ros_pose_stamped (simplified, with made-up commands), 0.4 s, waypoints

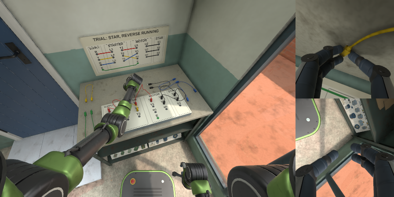R 194 -222 695, 43 -6 -90, 89 -16 43, 24, tips 0 -21 145, 12 20 147, -12 20 146. L 787 134 802, 58 -6 -81, -28 92 -26, 8, tips 0 15 146, 12 -11 146, -12 -9 148. Base. Head 0 53. Camera 105 -1 1551, 61 0 -80, 0 -100 0
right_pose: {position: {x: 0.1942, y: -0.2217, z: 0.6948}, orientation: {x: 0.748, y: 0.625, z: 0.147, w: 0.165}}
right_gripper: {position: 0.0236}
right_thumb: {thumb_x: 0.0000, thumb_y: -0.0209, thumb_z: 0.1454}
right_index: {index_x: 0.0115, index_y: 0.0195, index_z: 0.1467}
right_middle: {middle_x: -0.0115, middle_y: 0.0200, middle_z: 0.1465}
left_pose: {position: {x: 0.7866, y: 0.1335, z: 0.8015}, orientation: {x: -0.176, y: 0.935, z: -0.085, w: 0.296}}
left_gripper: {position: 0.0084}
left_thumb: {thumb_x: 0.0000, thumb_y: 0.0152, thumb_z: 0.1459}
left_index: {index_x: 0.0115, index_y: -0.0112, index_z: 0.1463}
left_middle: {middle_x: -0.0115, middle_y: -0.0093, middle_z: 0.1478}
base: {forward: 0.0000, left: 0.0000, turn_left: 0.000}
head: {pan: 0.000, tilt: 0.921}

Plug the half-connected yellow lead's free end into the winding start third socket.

right_pose: {position: {x: 0.1948, y: -0.2215, z: 0.6947}, orientation: {x: 0.748, y: 0.625, z: 0.147, w: 0.165}}
right_gripper: {position: 0.0240}
right_thumb: {thumb_x: 0.0000, thumb_y: -0.0212, thumb_z: 0.1454}
right_index: {index_x: 0.0115, index_y: 0.0198, index_z: 0.1468}
right_middle: {middle_x: -0.0115, middle_y: 0.0205, middle_z: 0.1468}
left_pose: {position: {x: 0.7854, y: 0.1345, z: 0.7964}, orientation: {x: -0.176, y: 0.936, z: -0.083, w: 0.292}}
left_gripper: {position: 0.0000}
left_thumb: {thumb_x: 0.0000, thumb_y: -0.0166, thumb_z: 0.1267}
left_index: {index_x: 0.0115, index_y: 0.0157, index_z: 0.1324}
left_middle: {middle_x: -0.0115, middle_y: 0.0155, middle_z: 0.1334}
base: {forward: 0.0001, left: -0.0001, turn_left: 0.000}
